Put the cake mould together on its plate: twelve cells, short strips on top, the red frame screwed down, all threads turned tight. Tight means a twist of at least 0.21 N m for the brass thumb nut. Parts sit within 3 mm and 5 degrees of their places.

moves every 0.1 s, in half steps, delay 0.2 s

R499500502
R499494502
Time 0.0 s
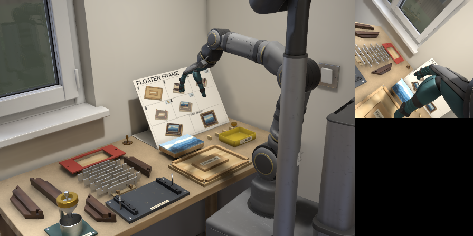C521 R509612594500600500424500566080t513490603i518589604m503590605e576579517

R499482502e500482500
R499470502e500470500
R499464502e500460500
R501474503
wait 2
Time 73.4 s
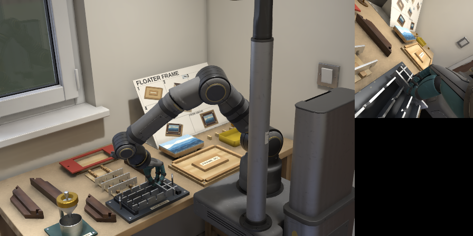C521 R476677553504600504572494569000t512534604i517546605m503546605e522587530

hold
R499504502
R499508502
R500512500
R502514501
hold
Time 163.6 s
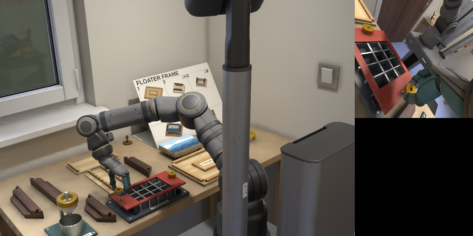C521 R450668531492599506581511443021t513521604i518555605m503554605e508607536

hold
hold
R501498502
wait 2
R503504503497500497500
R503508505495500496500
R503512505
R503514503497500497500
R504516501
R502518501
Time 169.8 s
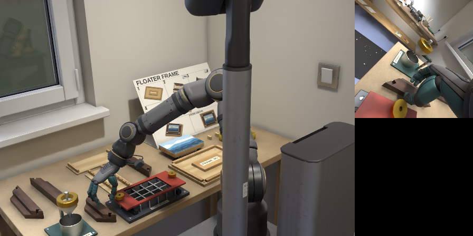C521 R439674528500600500409500459028t512523603i518563605m504564605e530589528

R538500505t502493501
R540498498
R536500492t503494501
R531500486t505492501
R521500477t509492502
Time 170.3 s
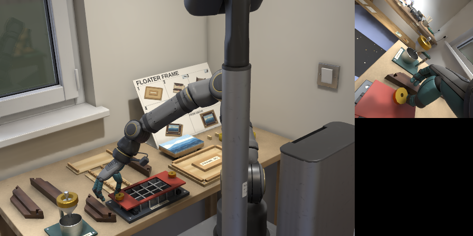C521 R443673531500600501409500459030t507521603i518563605m504564605e533589529

R511500470t512495501
R497500470t513500501
R484500470t510505500
R473500479t506508500
R466500488t502510500
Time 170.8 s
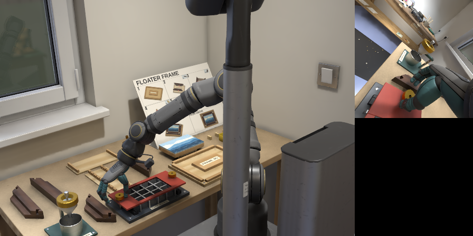C521 R446674528500600500409500458045t515506605i518563605m504564605e535587528

R461500503t499511500
R461500518t498510499
R471500533t496508499
R483500541t494504500
R507500533t493501500
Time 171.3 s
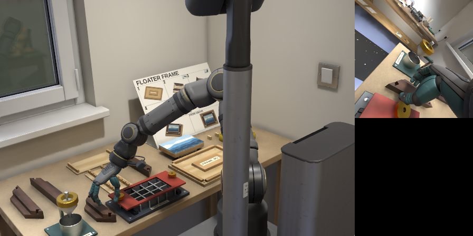C521 R440674526500600500409500459033t522518604i518563605m504564605e531588528

R526500516t493499500
R538500505t496496500
R540500498t498495500
R536500492t502491501
R531500486t505490502
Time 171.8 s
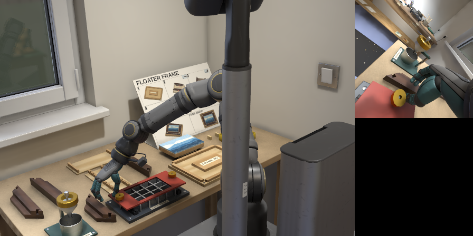C521 R442674531500600501409500459028t509523603i518563605m504564605e531589530

R521500477t508490502
R511500472t512494501
R497498470t513499501
R484498470t511503500
R473498477t507507500
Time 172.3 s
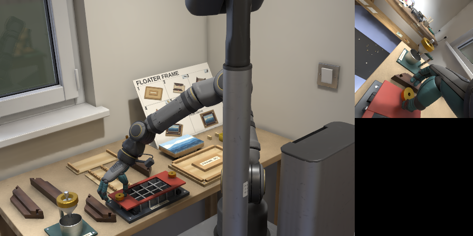C521 R447674529500600501409500458044t510507605i518563605m504564605e535588528

R466500488t503510500
R461500503t499511500
R461500518t498511499
R469500533t496509499
R483500541t492505499
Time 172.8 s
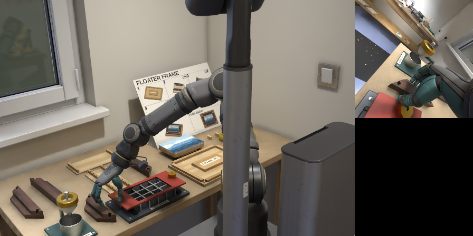C521 R442674525500600500409500458038t522513605i518563605m504564605e532587527

R507500533t493501500
R528500519t494497500
R538500505t497496501
R540500498t499495501
R536500492t502492501
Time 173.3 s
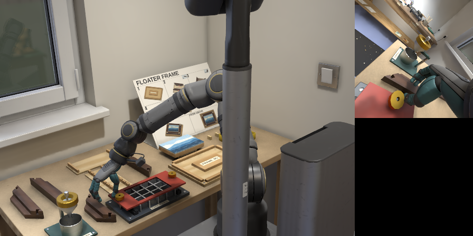C521 R441674531500600500409500459030t512521603i518563605m504564605e530590530

R531500488t504490501
R521500485t508490501
Rt511494501
Rt511498501
Rt509502501
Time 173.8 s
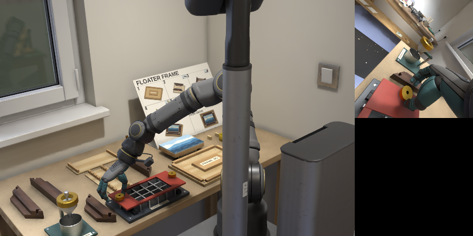C521 R446674530500600501409500458040t508510604i518563605m504564605e535588529

Rt507504501
Rt504506500
Rt501507500
Rt499508499
R499500498t498508499
R498500491t497509499
R495498482t496510499
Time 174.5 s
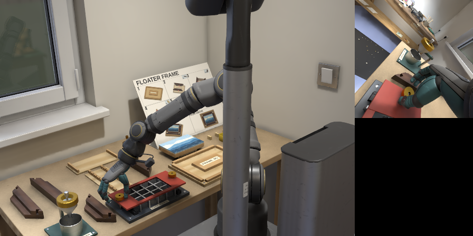C521 R447674530500600500409500459041t518510605i518563605m504564605e535588528

R488498478
R480498475t497512499
R470498481t498513499
R463500491t497515498
R458500506t495515498
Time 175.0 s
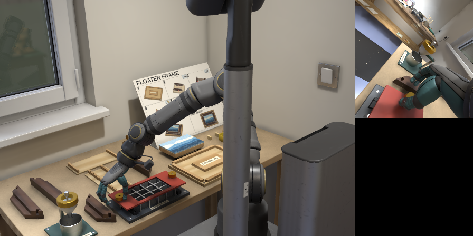C521 R446674526500600500409500459042t516509605i518563605m504564605e535587527

R460500521t493511498
R471500535t493504499
R485500537t498496501
R508500530t501492501
R528500517t502492501
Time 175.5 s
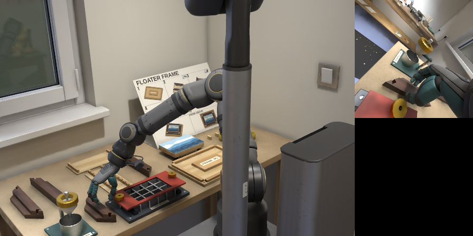C521 R439674528500600500409500459026t511525603i518563605m504564605e529589529

R538500505t502494501
R540500498
R536500490t503494501
R529500486t506493501
R520500477t509494501
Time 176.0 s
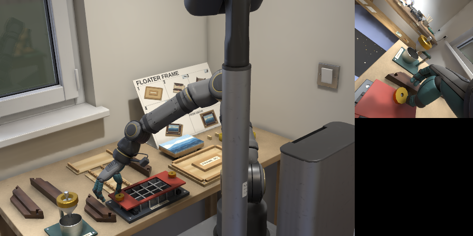C521 R443674531500600501409500458032t507519604i518563605m504564605e532589529

R511500472t512497501
R497500470t512501500
R484500470t510506500
R473500477t507509500
R466498488t503511500
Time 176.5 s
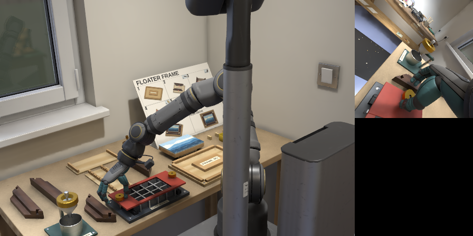C521 R446674528500600500409500458045t514506605i518563605m504564605e535587528

R461498503t499511499
R463500518t497509499
R469500533t496507499
R483500541t494503500
R507500533t493500500
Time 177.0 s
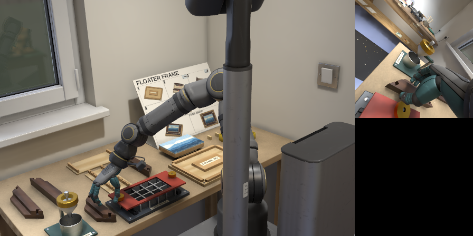C521 R440674526500600500409500459033t521518604i518563605m504564605e530588528

R528500517t495497501
R539500503t497496501
R540500498t498495501
R536500492t501491501
R531500488t504488501
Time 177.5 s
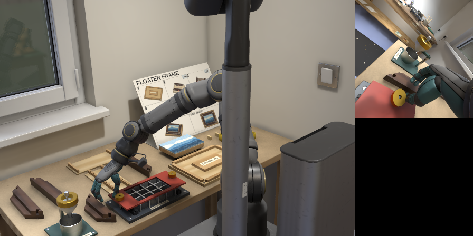C521 R442674531500600501409500458027t510523603i518563605m504564605e531589530

Rt508488501
R514500488t512491501
Rt512497501
Rt510501501
Rt506504500
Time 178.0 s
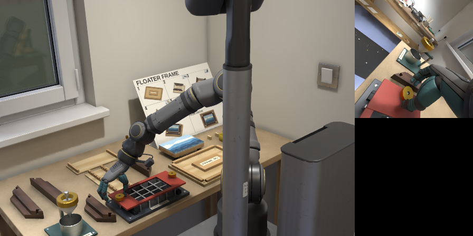C521 R447674530500600500409500458043t511508604i518563605m504564605e535588528

Rt503506500
Rt500502500
R502498501t496505500i500498500m500499500
R507498504t496512499i500493499m500496499
R513496506500502500500t497521497i500488498m500494499
R516496509t499524495i500488497m500493498
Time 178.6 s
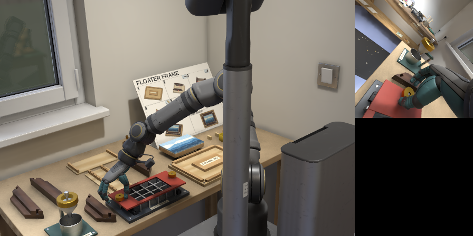C521 R447674529500600500409500458040t516509605i518562605m504563605e535588528

R512496508t498516497i500495499m500497499
Rt499515496i500497499m500498499
Ri499496499
Rt499518495i499488497m500493499
R499496502500514500500
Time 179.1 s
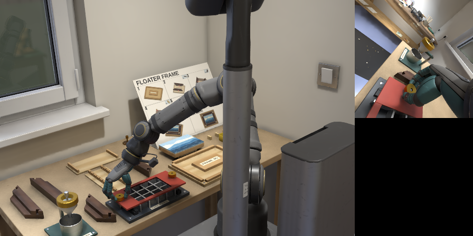C521 R450674530500600500409500459021t516521604i518553604m504556603e538587528

R499498504500536500500t499518494i500486496m500493499
R499498504500570500500t499520494i500485495m500493499
R501500504501604498500t500521493
R503500505500608500500t501521493m500493498
R503498505500588500500i498487495
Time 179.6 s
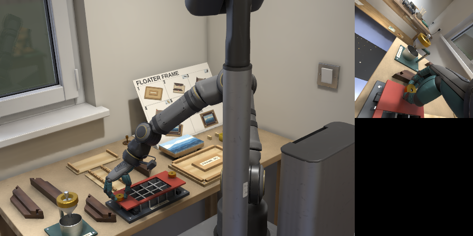C521 R449674530500600500402500478018t514521604i519551604m504553604e537585524

R505498506499560502500
R505498506500540500500
R505500504500532500500
R505500504501528498500
R505500504501528498500
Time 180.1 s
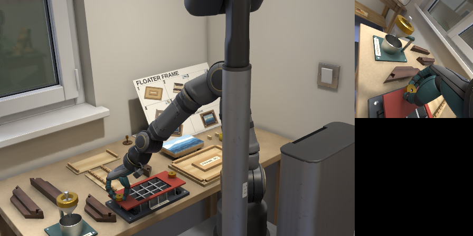C521 R449674530500600500404500528018t515522604i517552605m503553605e530575505

R505500504501526498500
R507500504500528500500
R508500502500528500500
R508500502500528500500
R506500502499532498500t502520493i500485494m500492497
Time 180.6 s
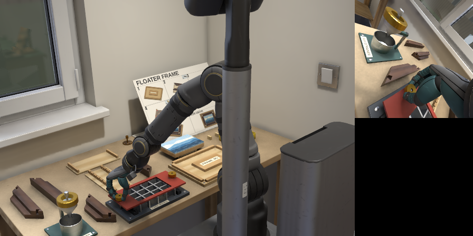C521 R449674531500600500410500545018t515522604i517552605m503553605e526574496

R506500502499538498500e488502469
R506500502501544498500
R506500502502548499500
R506498502502550499500
R506498502502550499500
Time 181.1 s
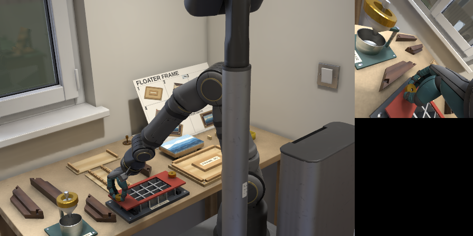C521 R449674531500600499423500564018t514523604i519552605m503554605e523574490

R506498502501562498500t503519494
R506500502501590498500
R504500501501620498500
R504500499501640498500
R503500497501650498500
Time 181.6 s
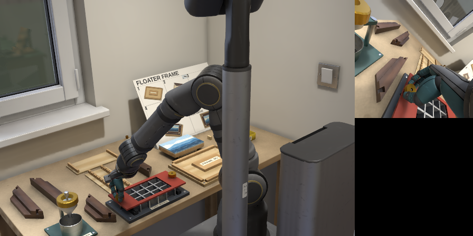C521 R449674531499600499456500590018t515522604i519552605m503554605e519575486

R503500497501652498500
R504500495501652498500
R502500494499652498500
R502500494498642499500
R500500494498622499500e426564515
